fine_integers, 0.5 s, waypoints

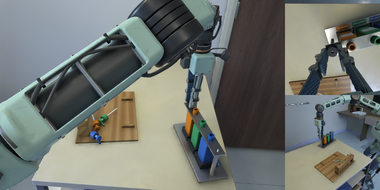R 680 77 137, 0 0 -100, -54 -84 0, 25. Base. Camera 84 -286 623, 58 58 -57, 72 -70 2
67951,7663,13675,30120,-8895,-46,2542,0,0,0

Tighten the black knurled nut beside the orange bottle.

67954,7663,13666,20933,-23458,-63,2083,-22,-4,0
